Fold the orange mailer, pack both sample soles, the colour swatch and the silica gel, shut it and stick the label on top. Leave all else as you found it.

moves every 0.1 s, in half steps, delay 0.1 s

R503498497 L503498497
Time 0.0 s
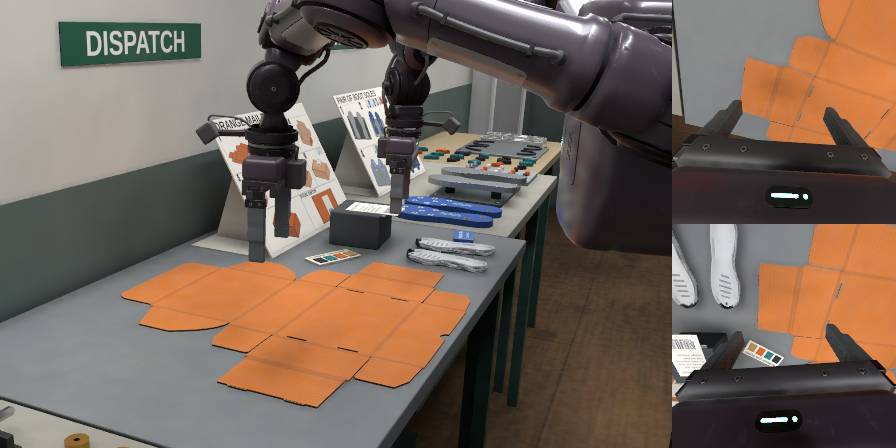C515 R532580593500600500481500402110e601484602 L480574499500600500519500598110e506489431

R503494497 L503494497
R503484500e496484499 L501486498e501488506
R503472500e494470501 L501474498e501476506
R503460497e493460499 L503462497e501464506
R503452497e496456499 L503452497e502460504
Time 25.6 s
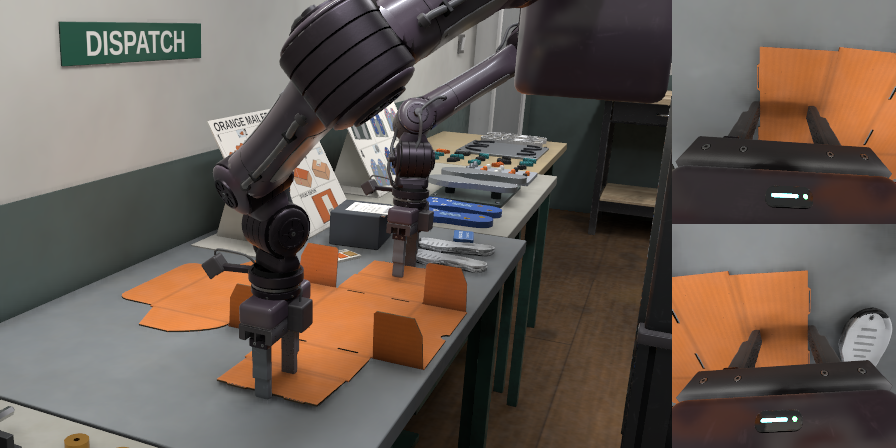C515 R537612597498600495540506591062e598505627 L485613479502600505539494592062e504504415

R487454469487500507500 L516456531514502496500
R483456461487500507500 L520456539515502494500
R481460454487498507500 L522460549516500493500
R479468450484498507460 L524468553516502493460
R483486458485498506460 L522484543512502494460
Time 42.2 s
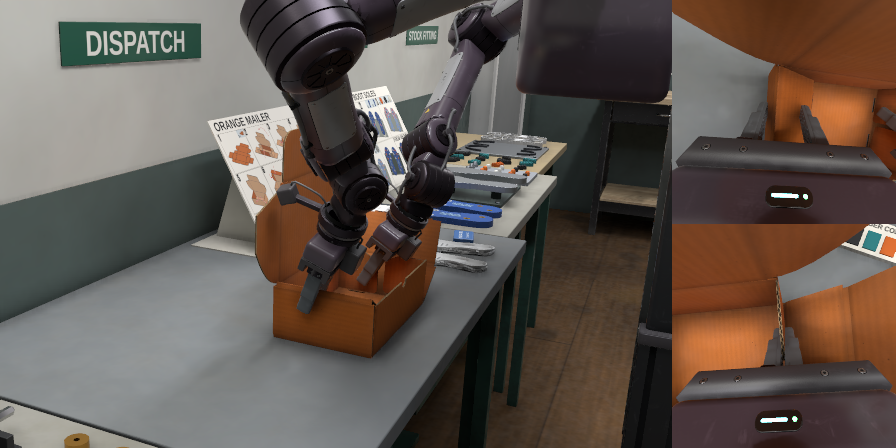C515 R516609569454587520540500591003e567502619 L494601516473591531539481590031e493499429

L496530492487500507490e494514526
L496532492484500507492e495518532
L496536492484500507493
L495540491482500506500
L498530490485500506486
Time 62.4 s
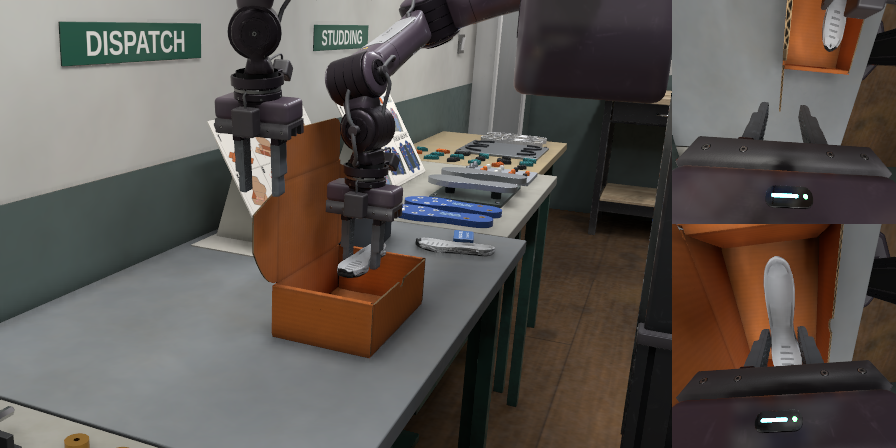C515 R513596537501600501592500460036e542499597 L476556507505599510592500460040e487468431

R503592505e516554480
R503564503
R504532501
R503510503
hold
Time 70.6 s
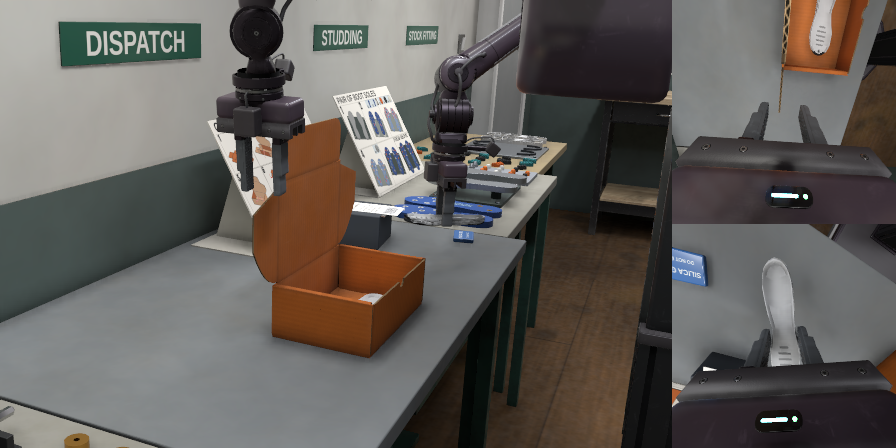C515 R554594618500600500527500404035e610480634 L477556508504599510592500460040e487468432

R445474399500434500500e418510503
R447474397500436500500e407510497
R445476396500444500500e394510488
R447482397500454500500
R448488396500466500500
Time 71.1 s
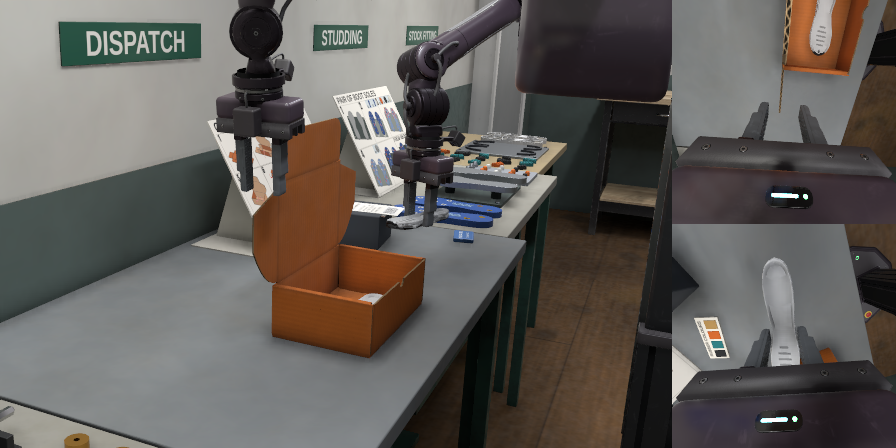C515 R539588590500600500576500435035e584483632 L477556508504599510592500460040e487468432

R449492394500476500500
R451496393500484500500
R453498393499488502500e397516437
R453498393499488502500
R452498394500488500500
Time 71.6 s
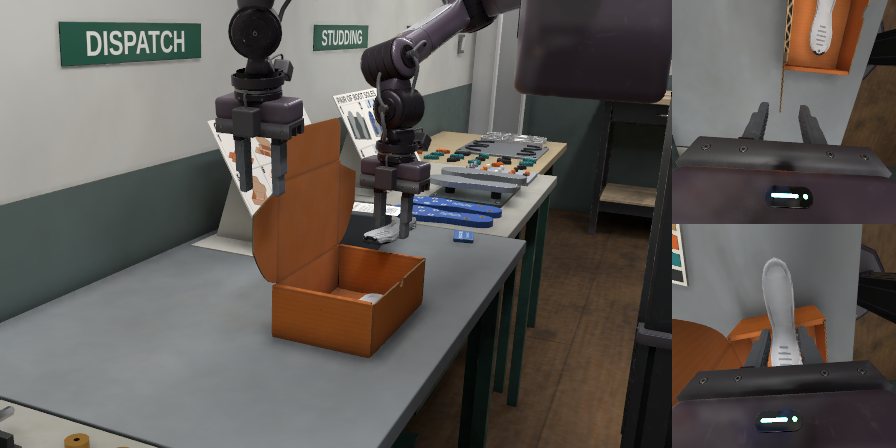C515 R524586560500600500587500451035e556488617 L477556508504599510592500460040e487467431

R455502397500488500500
R456510405499488502500
R472542436
R490574471e484536456
R499588494499498502500
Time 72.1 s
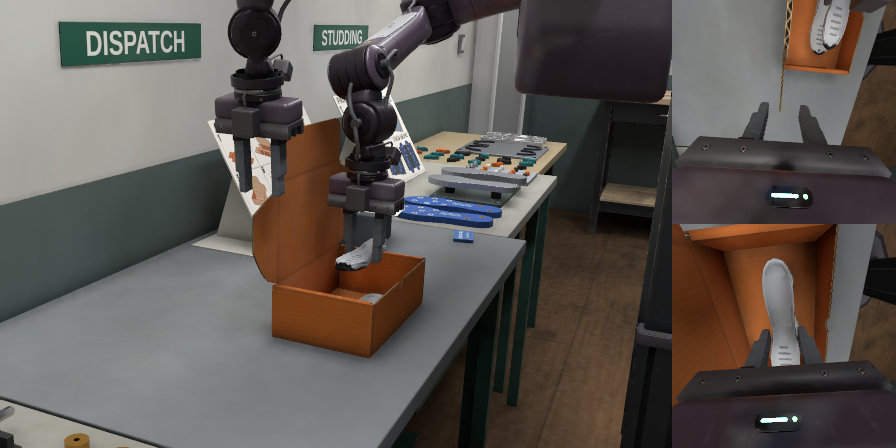C515 R514593537501600500591499459035e542496597 L476556507505599510592500460040e487468431

R502584504
R503560505
R503530503
R502510501502500501500
R503502500
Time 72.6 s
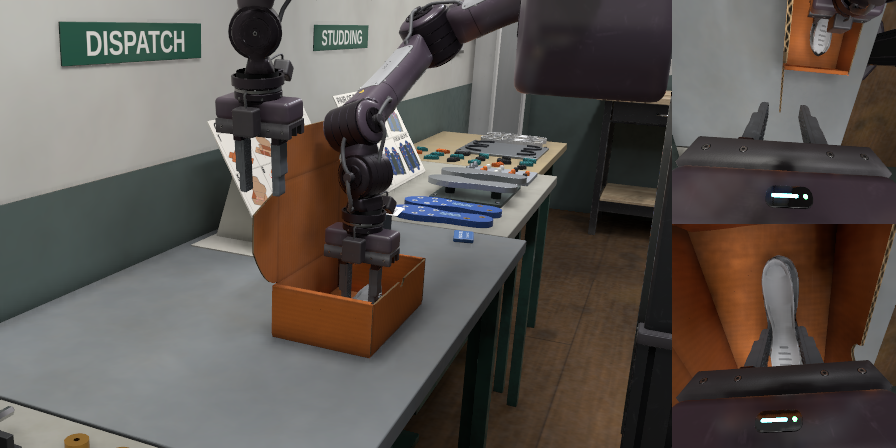C515 R513610537500600500592500460035e543503594 L477556508504599510592500460040e487467431

hold
hold
hold
hold
R503498503
R503498505
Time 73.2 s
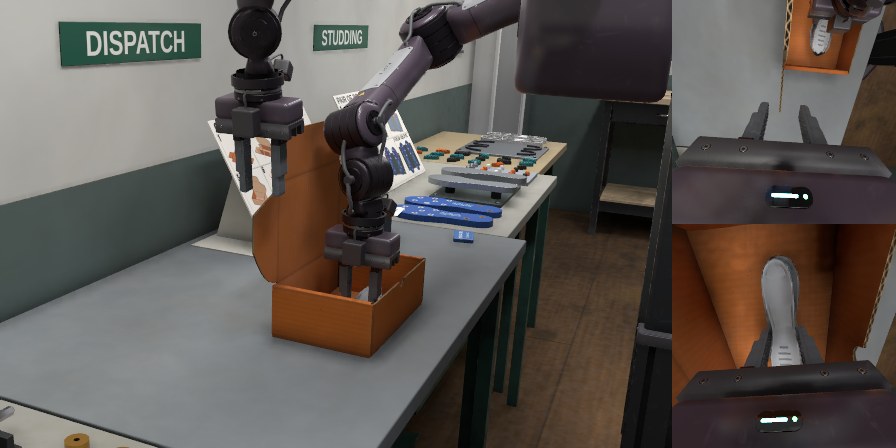C515 R513610537500600500592500460035e543503594 L477556508505599510592500460040e487468431

hold
hold
hold
R503498500500500500517
hold
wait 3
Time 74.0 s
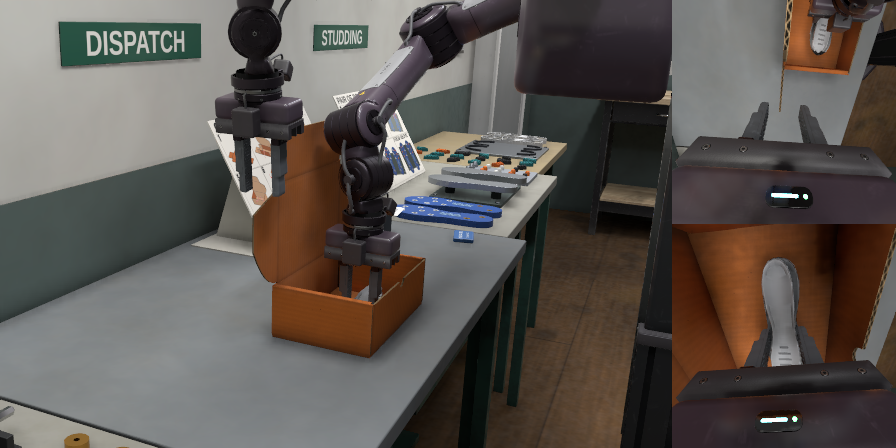C515 R513610537500600500592500460039e543503594 L477556508505599510592500460040e487468431

hold
R503476503
R503430503
R505398509500502500536e496450530
R514394521e503442541
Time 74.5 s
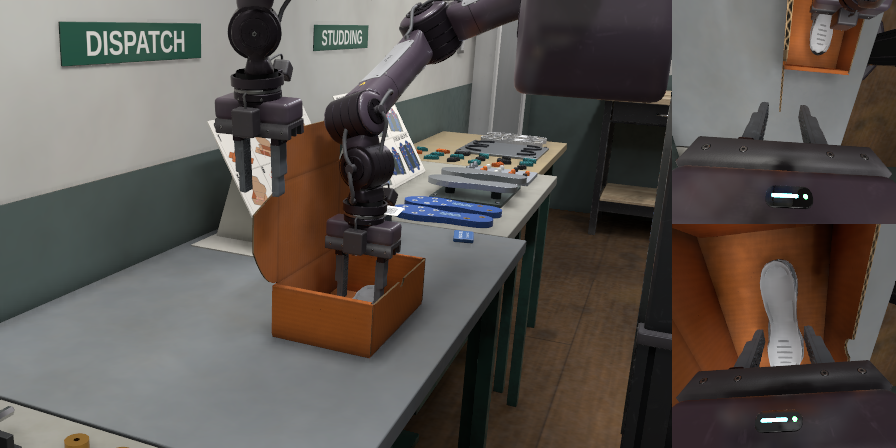C515 R513600537500600500592500460059e543497598 L476556508505599510592500460040e487468431

R526418550500504500500
R543460587501508498500
R555490609501510498500
R559500618500510500500
R558502616500510500500e599478575
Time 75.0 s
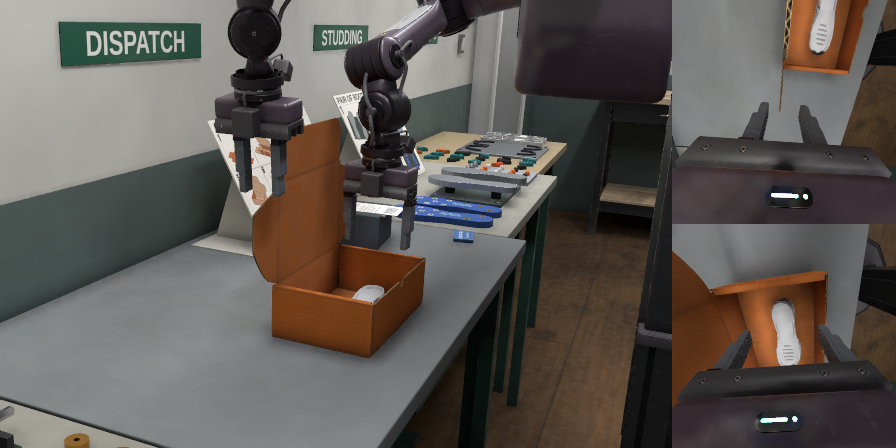C515 R523586558500600500589500454088e559488619 L477556508505599510592500460040e487468431

R556502612498510499500e600470564
R547502613500510500500
R529502616500514500500
R502502618501516498500
R469502614501520498500
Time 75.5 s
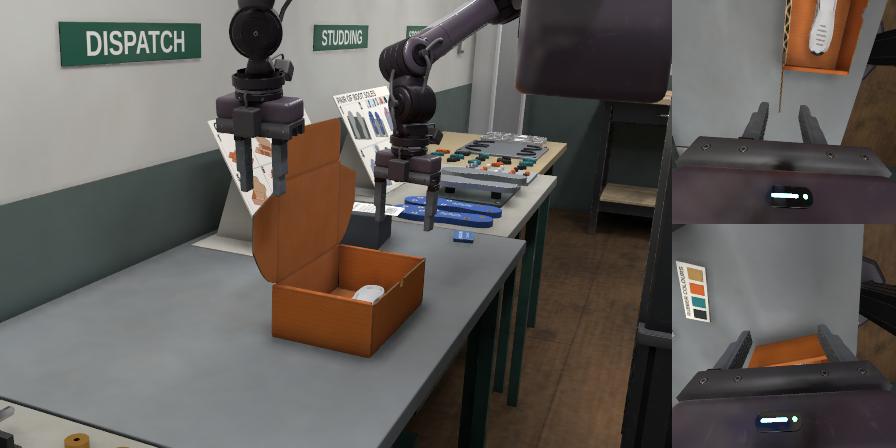C515 R534587590500600500583500444088e585482632 L477556508504599510592500460040e487468431

R438502602500522500500
R415502586500522500500e455496489
R400502566502522501500
R387500544502522501500
R409502524500518500500
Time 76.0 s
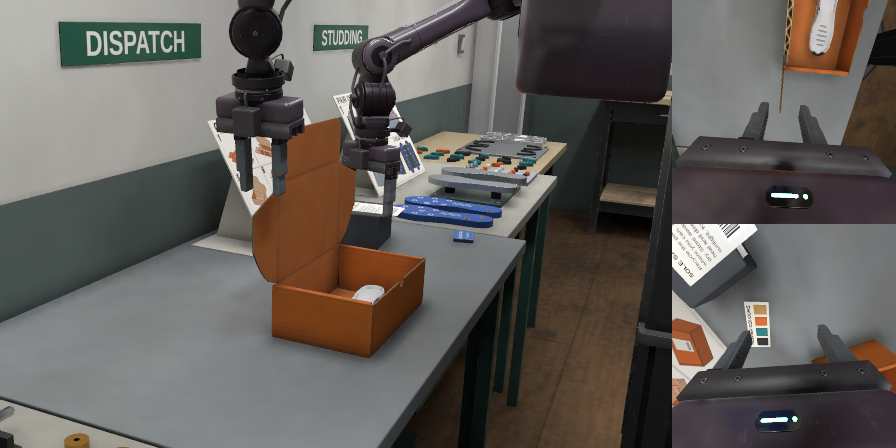C515 R512588615500600500570500428088e573482628 L477556508504599510592500460040e487468432

R455498507502510501500
hold
R504496498502500501500
hold
hold
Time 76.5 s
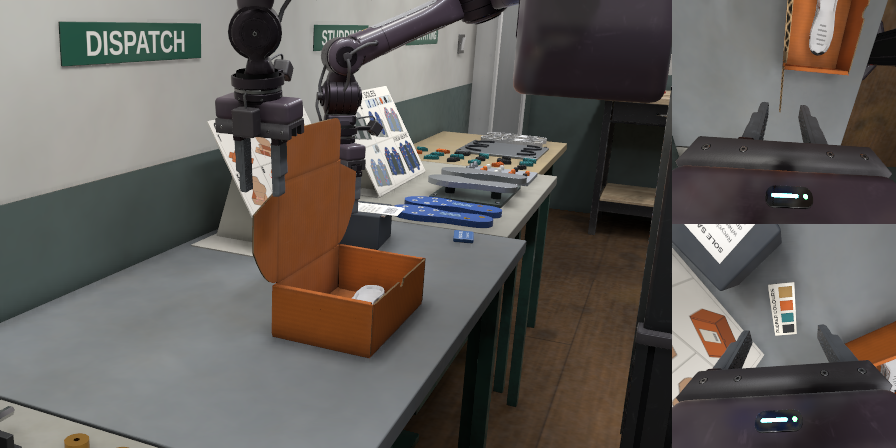C515 R503588617500600500565500424088e568483626 L477556508504599510592500460040e487468431

hold
R501500498
R500500497
hold
R503498497
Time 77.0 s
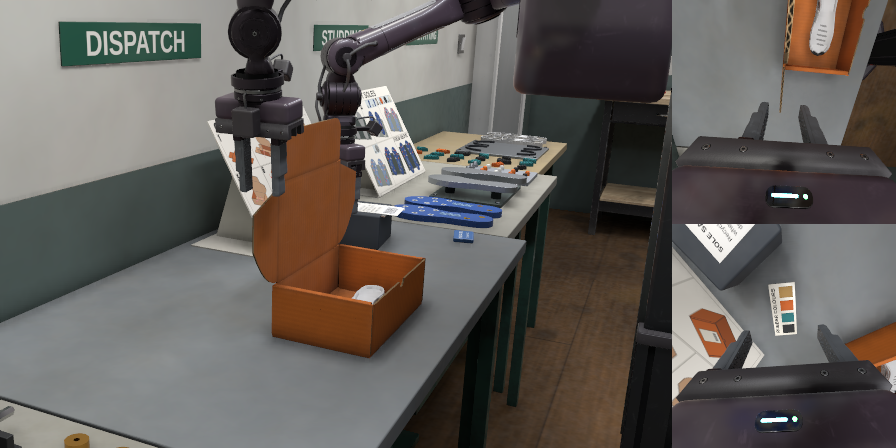C515 R502588617500600500565500424088e568484626 L477556508505599510592500460040e487468431

hold
hold
R500538497500500500484
R498578496
R501592496
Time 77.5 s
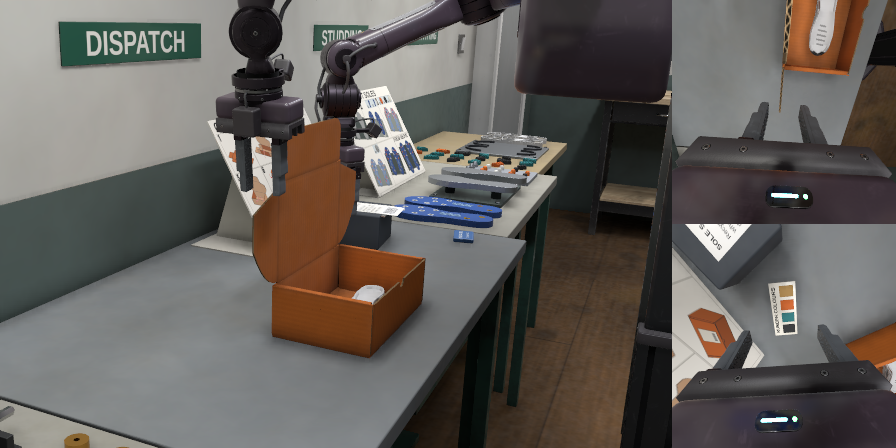C515 R502594616500600500565500424088e565488623 L477556508504599510592500460040e487468431

R500586497e468544466
R501568496
R501544496
R504526498
R503514500
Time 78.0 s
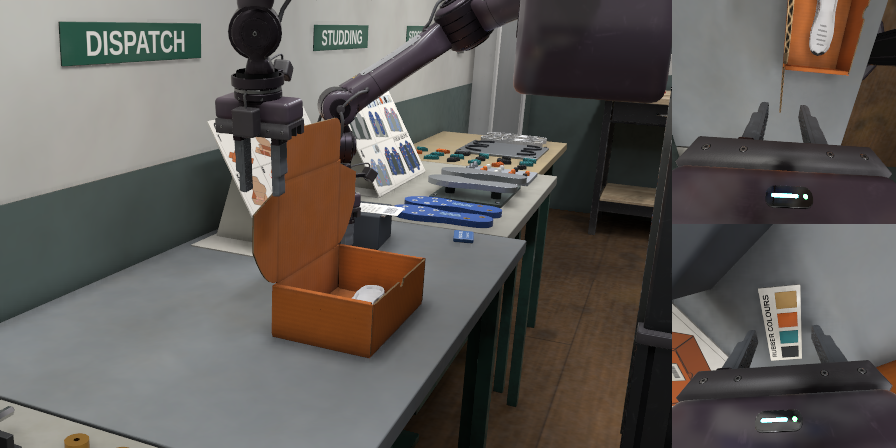C515 R502613616500600500565500424072e560497617 L477556508504599510592500460040e487468431

R501506498
hold
R503498500
R503498500500500500474
hold
hold
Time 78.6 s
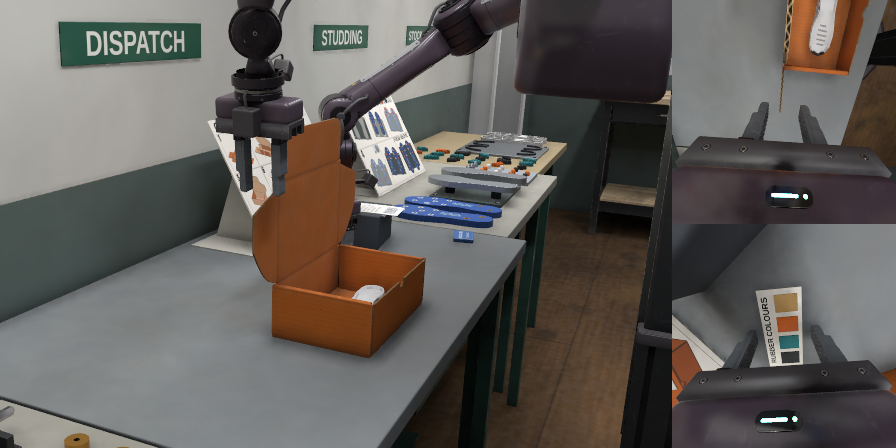C515 R502615616500600500565500424072e560498617 L477556508504599510592500460040e487468431

hold
hold
R503498500500500500495
hold
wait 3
R504496498
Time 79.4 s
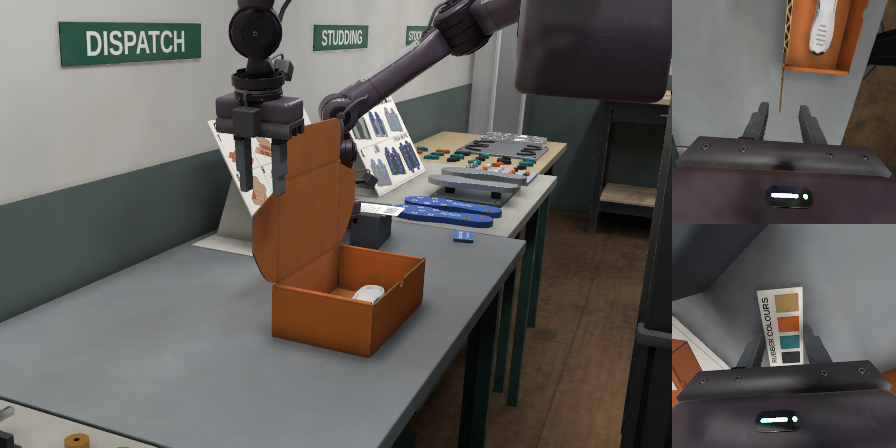C515 R502615616500600500565500424049e560498617 L477556508504599510592500460040e487468431

hold
hold
hold
R503454500
R503410500
R503392500
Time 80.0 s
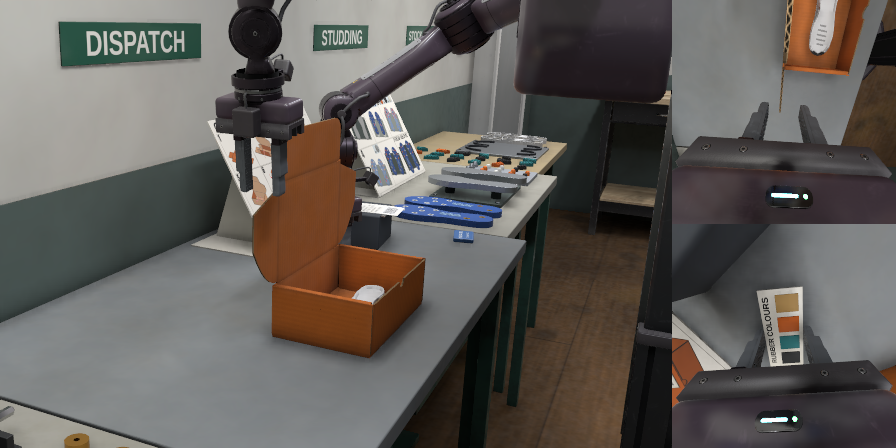C515 R502608616500600500565500424049e563492621 L476556508505599510592500460040e487468431

R512398494e520446526
R547422489500490500500
R586454480500478500500
R607478463500472500500
R609488445498470499500
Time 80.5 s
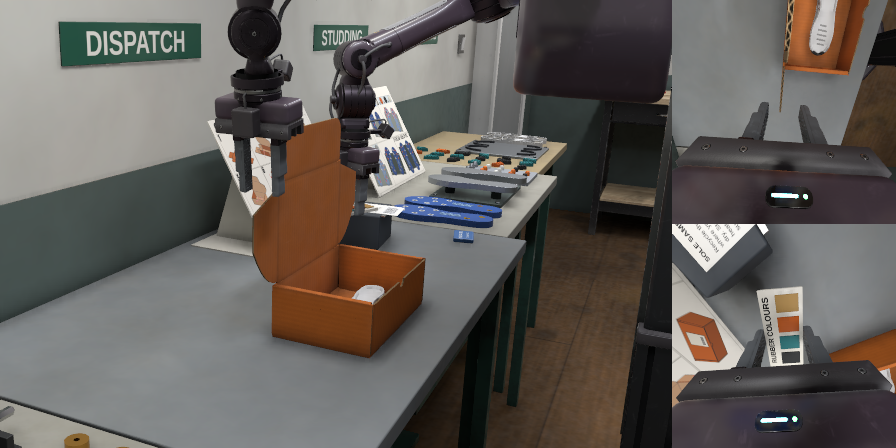C515 R515588613499600500573501432049e580481631 L477556508505599510592500460040e487468431

R596494420500472497500e540492512
R571498400501474498500
R538498387500476500500
R512498378498482499500
R482496380498488499500
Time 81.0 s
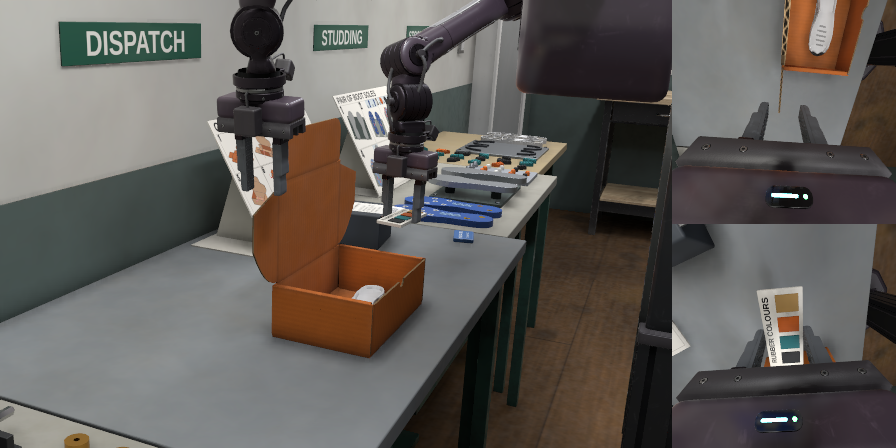C515 R534587588499600500588501452049e580483631 L477556508504599510592500460040e487468432

R464498383500492500500e391522450
R451498386500496500500e387520436
R448498386500496500500e393518426
R448496386500496500500
R450500390500496500500
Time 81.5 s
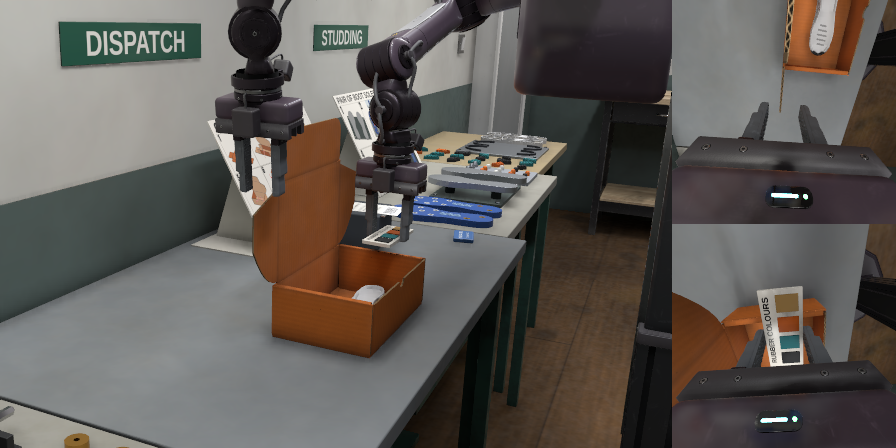C515 R522586555500600500591500458049e551489613 L476556508504599510592500460040e487468431

R459524408
R470550432499498502500
R487574466499498502500
R498584493
R503564505
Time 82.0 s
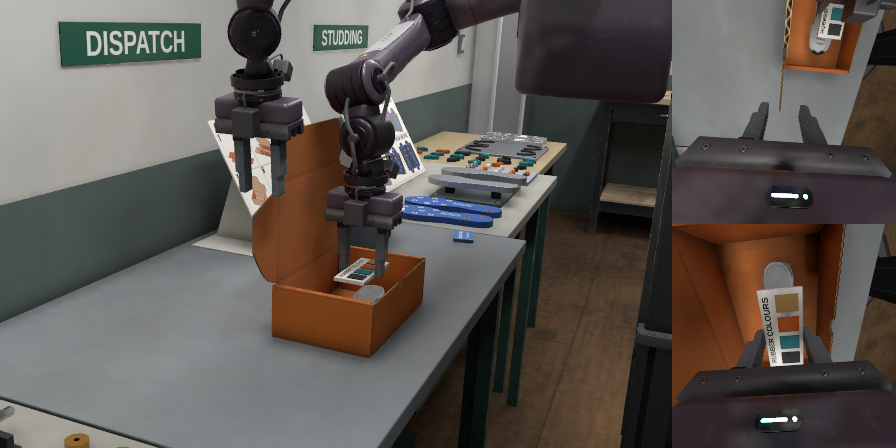C515 R513599536501600500592499460049e542500596 L477556508505599510592500460040e487468431

R503532505
R502510501
R503502500
hold
hold
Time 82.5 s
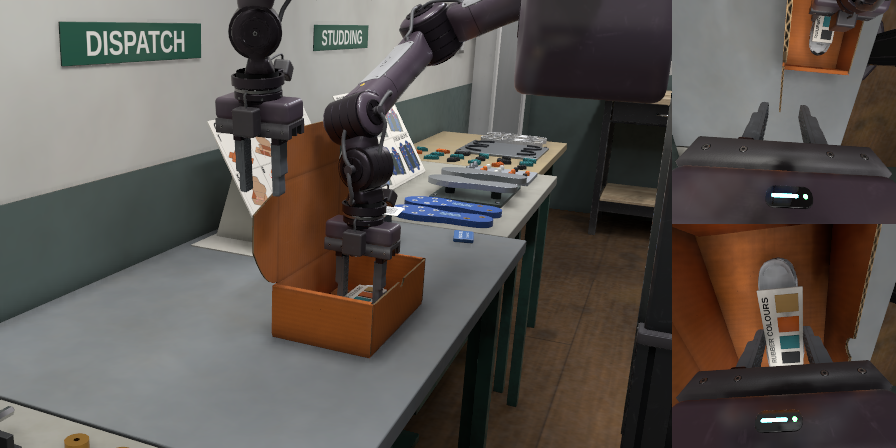C515 R514606537500600500592500460049e543502595 L477556508504599510592500460040e487468431

hold
hold
R502498504
hold
hold
hold
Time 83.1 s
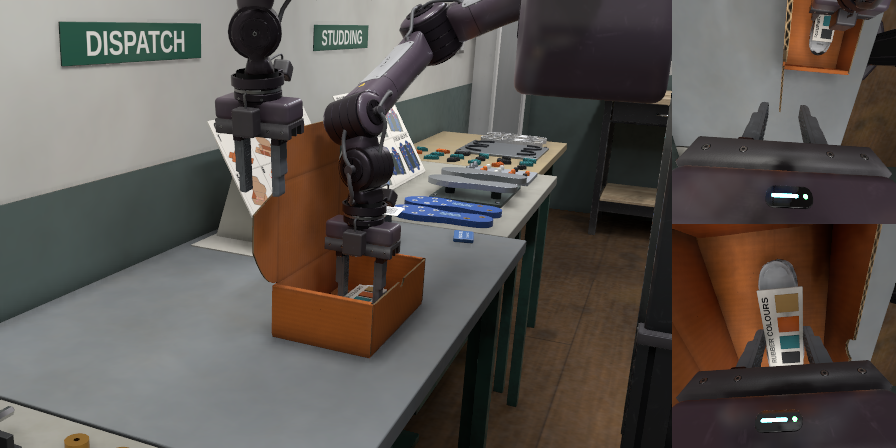C515 R514606537500600500592500460049e543502595 L477556508505599510592500460040e487468431

R503500503500500500517
hold
hold
R503498500
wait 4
R502474501e495484503
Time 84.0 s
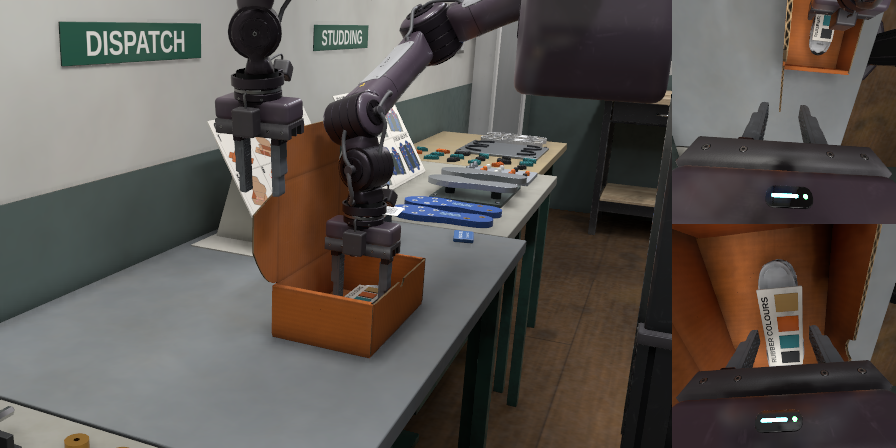C515 R514606537500600500592500460066e543502595 L477556508505599510592500460040e487468431

R502428501e492460516
R509404515500500500522e501450534
R523414539500498500500e518454551
R535442567500496500500e538460567
R548474593500496500500e561472578
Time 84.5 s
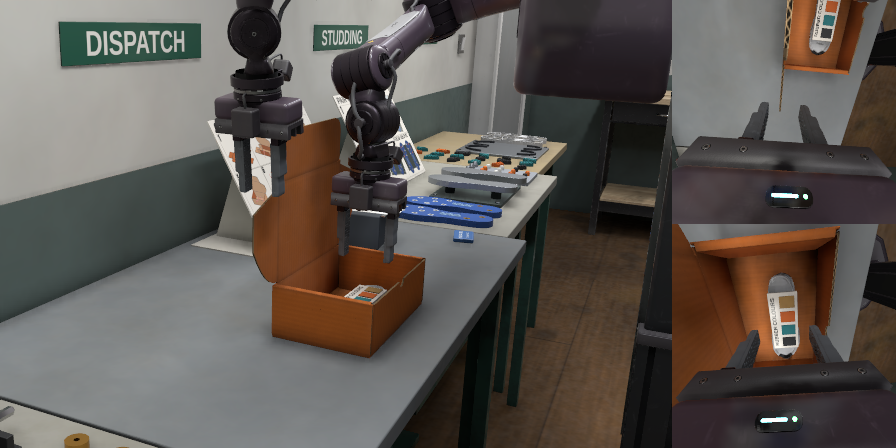C515 R517586545500600500592500461070e547490607 L477556508505599510592500460040e487468431

R554496608500496500500e578478581
R555502609500494500500e586478575
R555502607
R552502607500496500500
R555502607501494498500
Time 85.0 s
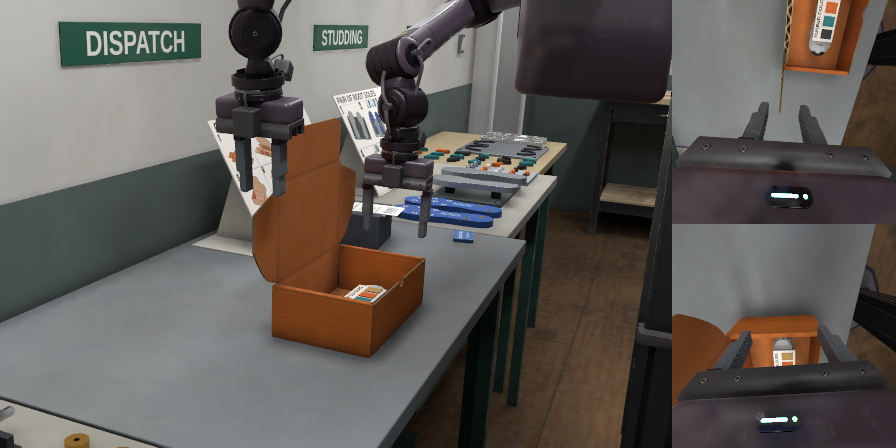C515 R531586575499600500594500465088e572484628 L477556508505599510592500460040e487468431

R555502607501494498500
R554500605500494500500e601472528
R556500605500494500500
R558502604500494500500
R558502604500494500500
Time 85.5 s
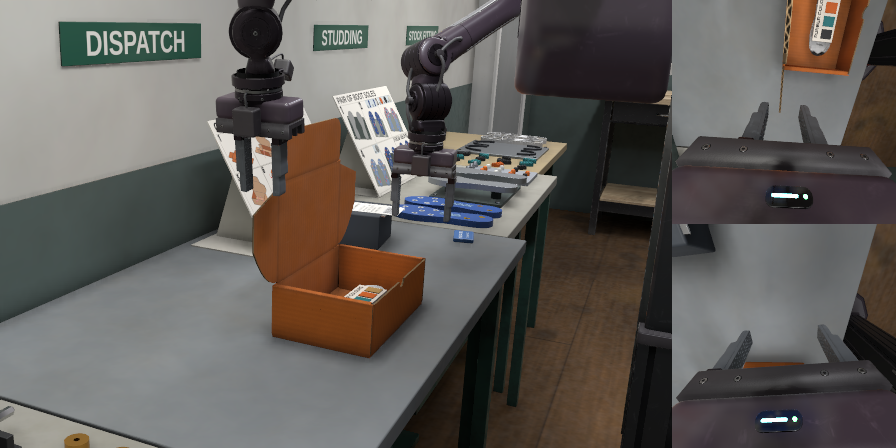C515 R546587605500600500596500471088e602478635 L477556508504599510592500460040e487468431

R556500602500494500500
R556500602502492501500
R556502602503492500500
R556502602501494498500
R555500604500494500500
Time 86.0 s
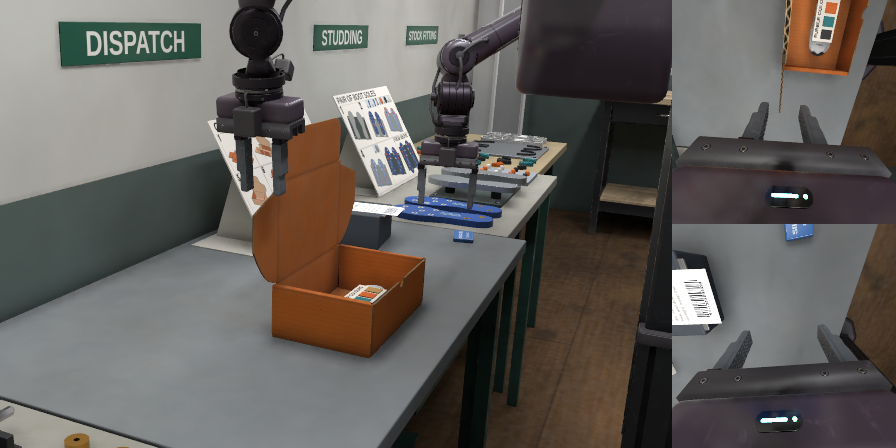C515 R561588634500600500597500477088e623476632 L477556508504599510592500460040e487468431

R556500602500494500500
R556500602500494500500
R556500602502492501500
R543498577
R519498534
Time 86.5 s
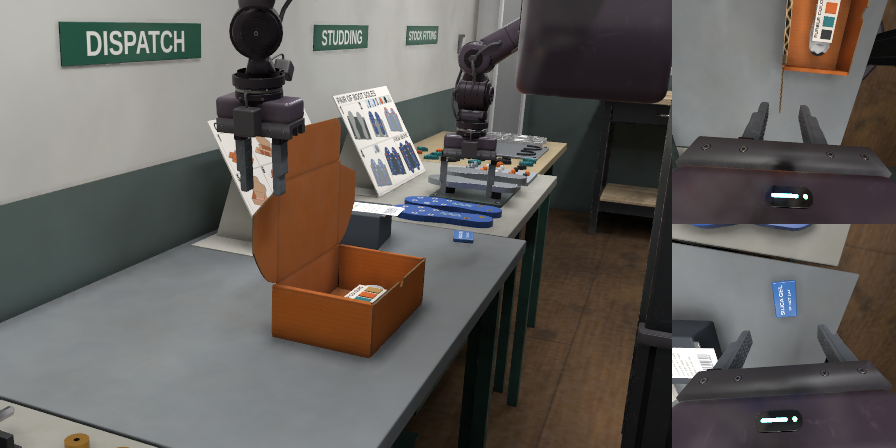C515 R576588662499600499599500483088e628475630 L477556508504599510592500460040e487468431

R502498504
hold
R501496496
R501518498501500498479
R500558500
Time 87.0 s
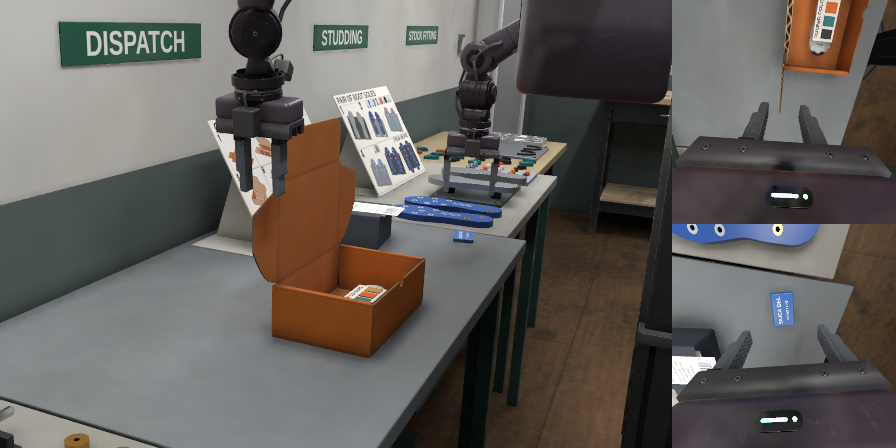C515 R576590663500600500599500483088e627475631 L477556508504599510592500460040e487468431

R500584500500502500500e439518518
R500588503
R497574503502502501500
R503556497
R504534495
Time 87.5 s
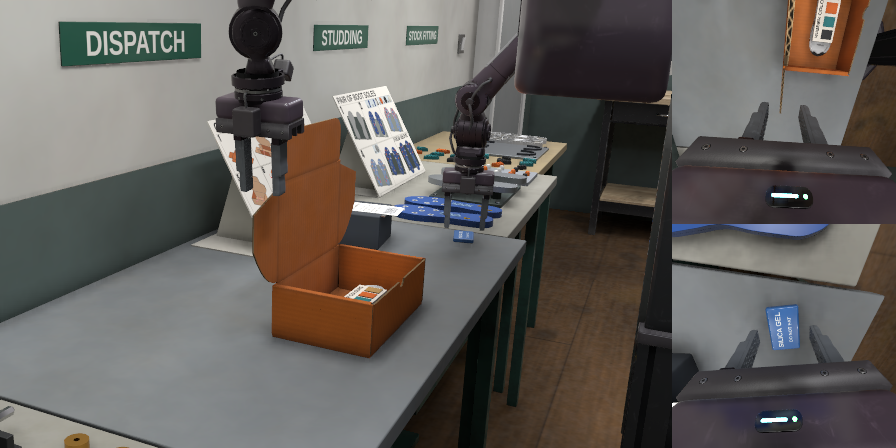C515 R576612664500600499598500482067e612482634 L477556508505599510592500460040e487468431

R504518495
R501508498
hold
R500500497
R501498496500500500474
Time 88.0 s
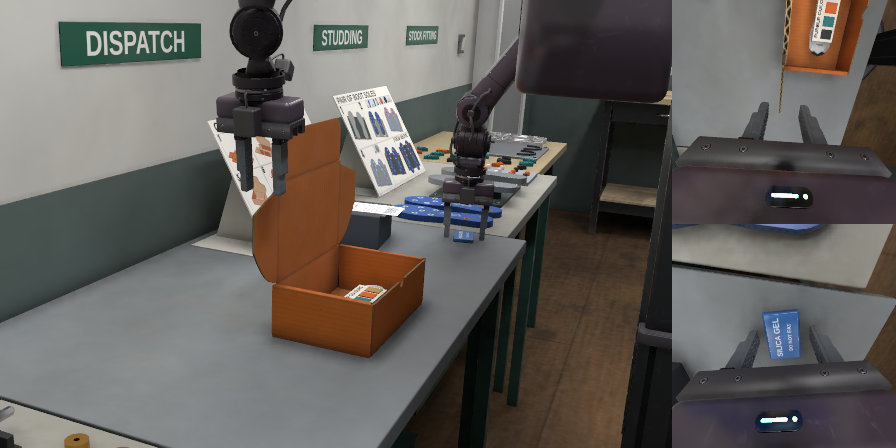C515 R576615663500600500598500482067e610484634 L477556508504599510592500460040e487468431

hold
hold
hold
hold
hold
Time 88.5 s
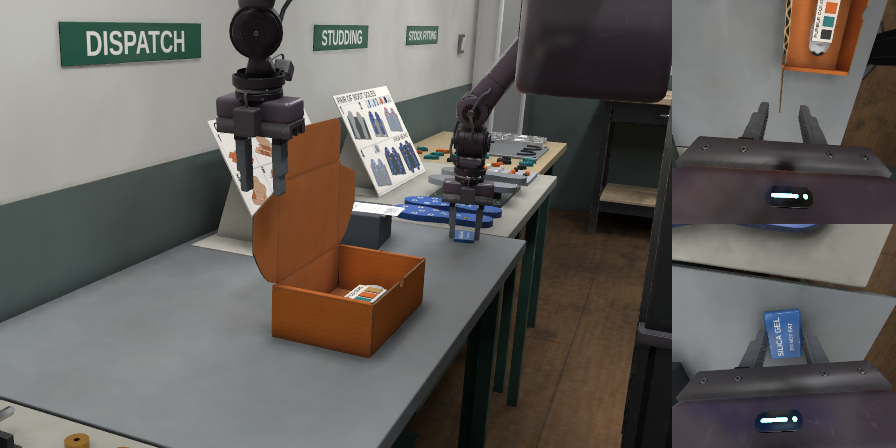C515 R576615663500600500598500481044e610484634 L477556508504599510592500460040e487468431

hold
R501498498500500500495
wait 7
R500498497
R499498494
hold
hold
hold
R501454496
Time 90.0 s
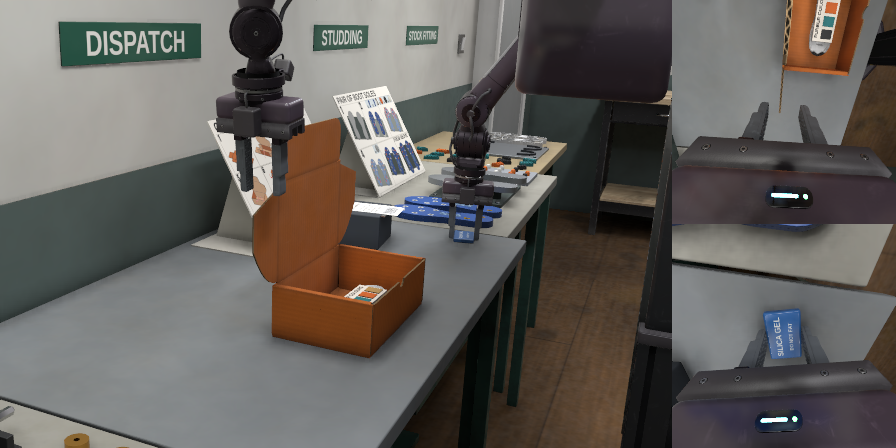C515 R576615663500600500598500481044e610484634 L477556508504599510592500460040e487468431

R501412496
R501396498
R499402492500502500500
R482424462500504500500
R464450430500504500500
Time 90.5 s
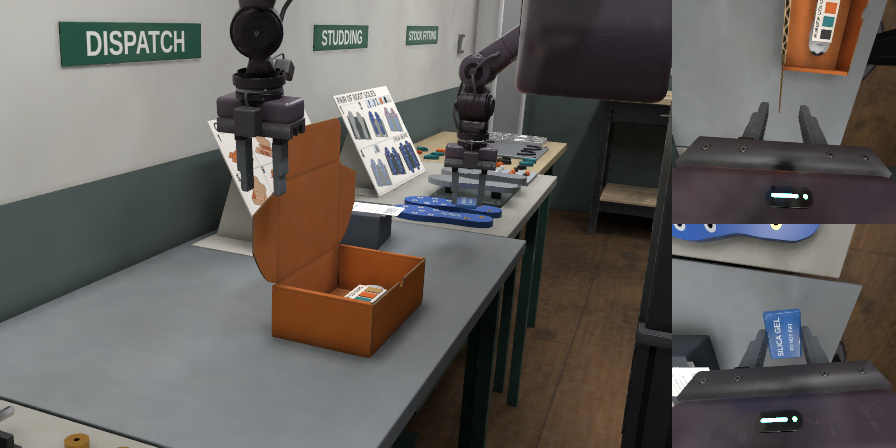C515 R574591659499600500598501480044e626475631 L477556508504599510592500460040e487468431

R452472407500506500500
R446488395500508500500
R445494391498508499500
R447496390498508499500
R446496392500508500500
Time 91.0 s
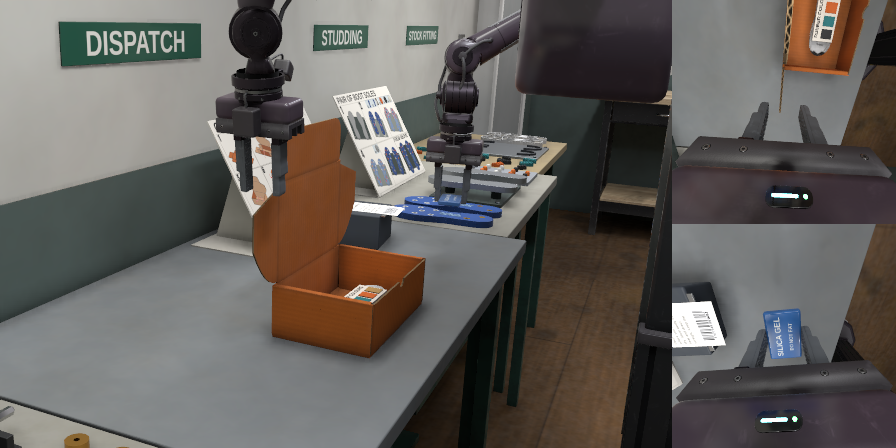C515 R560587632500600500596500473044e621476632 L477556508505599510592500460040e487468432

R446496392500508500500e432510514
R446496392500508500500e416510512
R445496391500508500500
R446496389500506500500
R447496390499506502500
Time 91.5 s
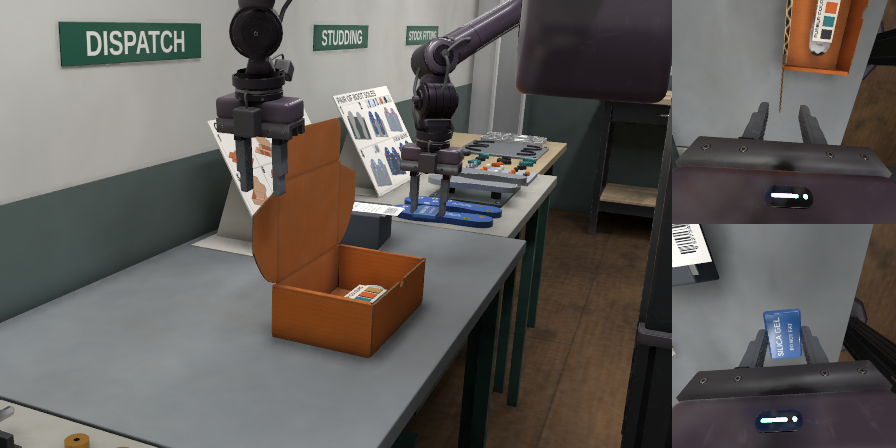C515 R544587602500600500594500466044e599480635 L477556508504599510592500460040e487468432

R449496392499506502500
R449498392500506500500e383522472
R447498390500504500500e379518461
R447496390
R450496390500502500500
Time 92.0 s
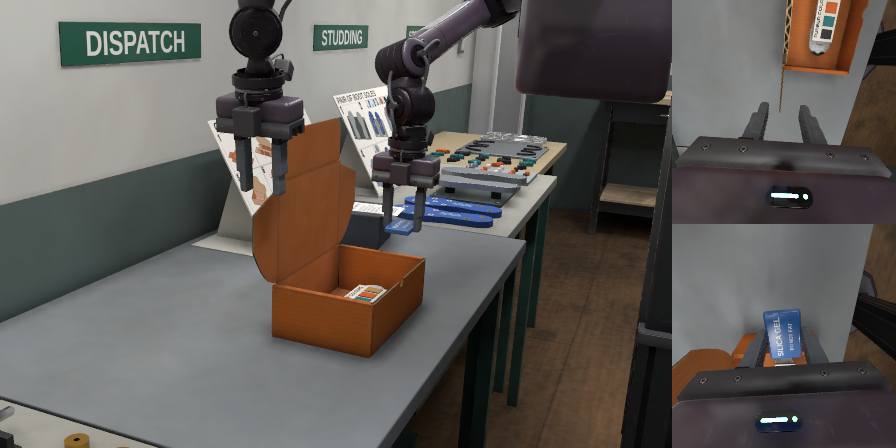C515 R529586571500600500593500463044e569486626 L477556508504599510592500460040e487468432

R452498391500504500500
R452498391
R453500393e410506414
R458518406e421500413
R464538424499502502500e445514422
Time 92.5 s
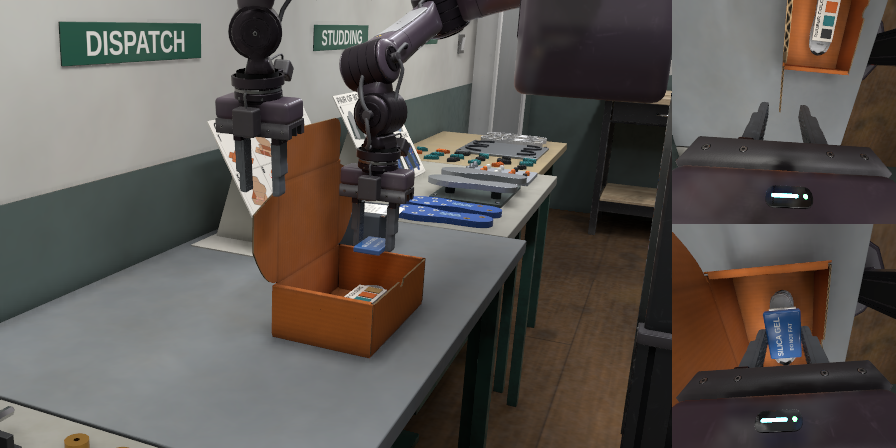C515 R516588542500600500592500461044e544491604 L477556508504599510592500460040e487468431

R481564456499502502500
R497578487
R503560505e509542486
R505532507
hold
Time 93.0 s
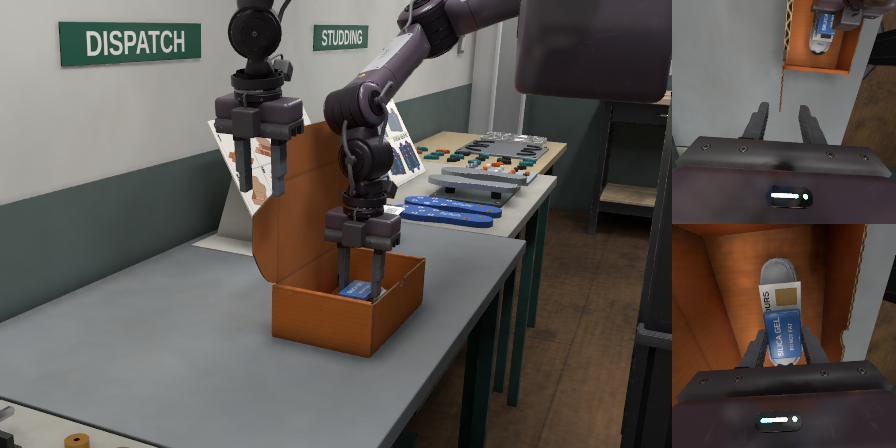C515 R513604537500600500592500460044e542500596 L477556508504599510592500460040e487468432

R503502500
hold
hold
hold
R503498503
R505498504
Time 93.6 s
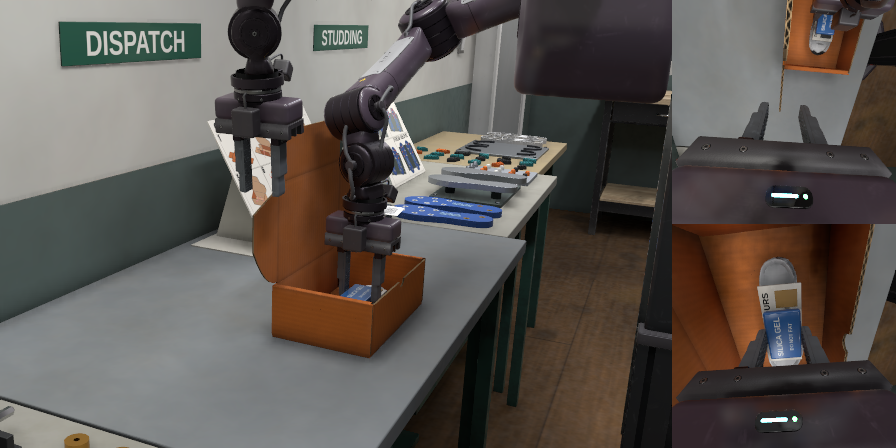C515 R513604537500600500592500460044e542500596 L477556508505599510592500460040e487468431

R503498505
hold
hold
R504498501500500500517
hold
